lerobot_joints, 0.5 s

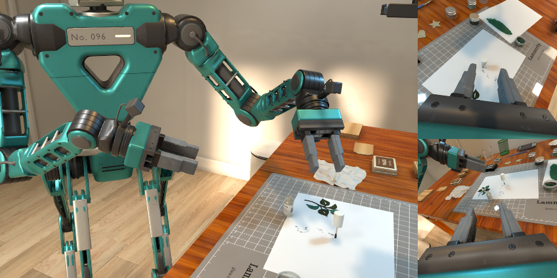R joints 19 4 -38 109 -129 57 -21, 408 136 143, 26 92 -31, 93 -32 -16, 43. L joints 0 39 21 113 55 -70 167, 487 400 130, 76 -19 -62, -24 -97 -1, 42. Torso joints 136. Camera 1064 -43 452, -88 29 -36, 31 95 1
{"right_j1.pos": 18.9, "right_j2.pos": 3.7, "right_j3.pos": -37.7, "right_j4.pos": 109.3, "right_j5.pos": -128.8, "right_j6.pos": 56.8, "right_j7.pos": -20.9, "right_grip.pos": 46, "left_j1.pos": -0.5, "left_j2.pos": 39.3, "left_j3.pos": 20.9, "left_j4.pos": 113.2, "left_j5.pos": 55.2, "left_j6.pos": -69.8, "left_j7.pos": 166.6, "left_grip.pos": 44, "t1.pos": 135.9}

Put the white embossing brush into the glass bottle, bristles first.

{"right_j1.pos": 25.6, "right_j2.pos": -8.8, "right_j3.pos": -48.3, "right_j4.pos": 85.1, "right_j5.pos": -139.8, "right_j6.pos": 47.1, "right_j7.pos": -24.4, "right_grip.pos": 46, "left_j1.pos": 14.5, "left_j2.pos": 31.0, "left_j3.pos": 12.8, "left_j4.pos": 100.5, "left_j5.pos": 42.3, "left_j6.pos": -79.4, "left_j7.pos": 164.0, "left_grip.pos": 44, "t1.pos": 135.8}
